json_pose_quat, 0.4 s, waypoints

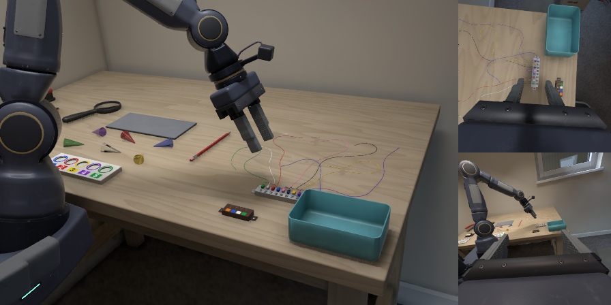R 460 -90 1102, -11 98 -16, 99 10 -10, 110. L 383 462 918, 44 3 -90, 6 -100 0, 45. Camera 759 -209 1282, -50 74 -45, 85 53 -7
{"right": {"position": [0.460, -0.090, 1.102], "rotation": [0.505, -0.535, -0.543, -0.406], "gripper": 0.110}, "left": {"position": [0.383, 0.462, 0.918], "rotation": [0.007, -0.974, -0.029, -0.225], "gripper": 0.045}}

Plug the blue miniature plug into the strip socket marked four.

{"right": {"position": [0.460, -0.090, 1.101], "rotation": [0.504, -0.535, -0.543, -0.406]}, "left": {"position": [0.380, 0.462, 0.927], "rotation": [0.006, -0.976, -0.031, -0.217]}}
